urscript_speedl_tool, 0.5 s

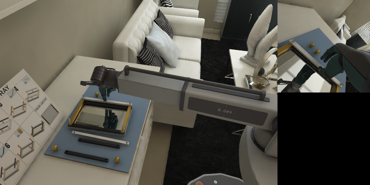R -155 762 907, 3 100 -3, 8 3 100, 23, tips 15 29 122, 24 68 123, 6 66 123, -8 29 73, -17 30 64. Base. Camera 839, 1 63 78, 100 -2 0

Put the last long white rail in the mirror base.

speedl(in_tool([0.000, -0.001, -0.023, 0.00, 0.00, 0.00]), a=5)
rq_move(189)
set_thumb([0.000, 0.000, 0.000])
set_index([0.000, -0.002, 0.000])
set_middle([0.000, 0.000, 0.000])
set_ring([-0.002, 0.003, 0.006])
set_little([-0.001, 0.004, 0.008])
set_base([0.000, 0.000, 0.000])
